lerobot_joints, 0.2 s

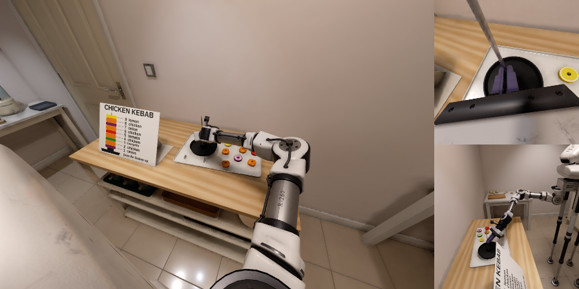R joints 3 99 -107 87 47 -38 -110, 819 476 104, 59 56 -58, 69 -72 0, 5. Torso joints 624. Base. Camera 244 43 608, 67 39 -63, 50 -86 0
{"j1.pos": 3.1, "j2.pos": 98.9, "j3.pos": -107.4, "j4.pos": 86.9, "j5.pos": 47.2, "j6.pos": -38.1, "j7.pos": -110.0, "grip.pos": 4, "t1.pos": 624.5, "forward.pos": 0.0, "left.pos": 0.0, "turn_left.pos": 0.0}

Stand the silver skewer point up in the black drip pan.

{"j1.pos": 3.2, "j2.pos": 98.9, "j3.pos": -107.3, "j4.pos": 86.9, "j5.pos": 47.2, "j6.pos": -38.2, "j7.pos": -109.9, "grip.pos": 0, "t1.pos": 624.4, "forward.pos": 0.0, "left.pos": 0.0, "turn_left.pos": 0.0}
